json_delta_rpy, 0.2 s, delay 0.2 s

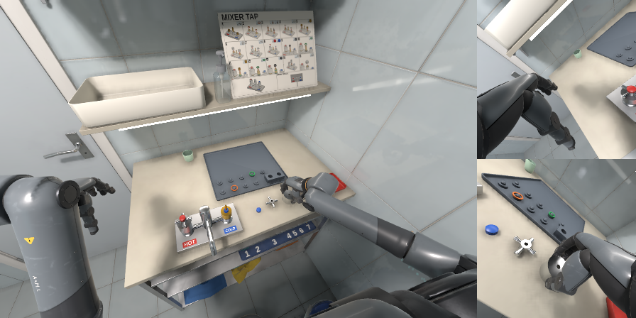R 514 -363 30, 3 1 -100, 99 15 3, 42, tips 16 16 123, 26 75 125, 6 75 124, -14 42 57. L 468 267 272, 0 0 -100, -100 0 0, 96, tips 17 13 122, 29 -106 123, 6 -107 125, -18 -107 121. Base. Camera 130 -22 682, 71 -19 -68, -26 -96 0

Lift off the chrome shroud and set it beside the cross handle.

{"right": {"grip": 0.48, "thumb": {"thumb_x": -0.9, "thumb_y": -2.5, "thumb_z": 0.1}, "index": {"index_x": 0.0, "index_y": 3.4, "index_z": 0.1}, "middle": {"middle_x": 0.0, "middle_y": 3.3, "middle_z": 0.2}}}
